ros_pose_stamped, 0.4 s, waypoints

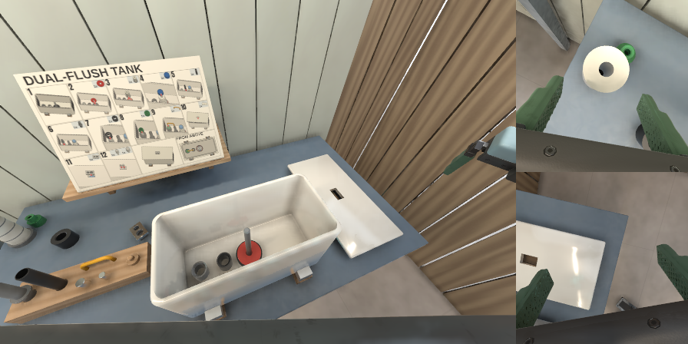R 408 -472 331, 24 -24 -94, -70 -71 0, 110. L 427 786 161, 33 24 -91, 57 -82 -1, 79. Base. Head -1 47. Camera 182 -1 616, 68 -1 -73, -2 -100 0
right_pose: {position: {x: 0.4082, y: -0.4719, z: 0.3306}, orientation: {x: 0.912, y: -0.373, z: 0.158, w: 0.067}}
right_gripper: {position: 0.1100}
left_pose: {position: {x: 0.4267, y: 0.7858, z: 0.1607}, orientation: {x: -0.933, y: -0.293, z: -0.199, w: 0.066}}
left_gripper: {position: 0.0787}
base: {forward: 0.0000, left: 0.0000, turn_left: 0.000}
head: {pan: -0.017, tilt: 0.821}

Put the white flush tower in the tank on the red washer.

right_pose: {position: {x: 0.4088, y: -0.4713, z: 0.3314}, orientation: {x: 0.913, y: -0.369, z: 0.160, w: 0.060}}
left_pose: {position: {x: 0.4410, y: 0.7944, z: 0.1417}, orientation: {x: -0.934, y: -0.289, z: -0.199, w: 0.065}}
base: {forward: -0.0001, left: 0.0000, turn_left: 0.000}
head: {pan: -0.018, tilt: 0.821}
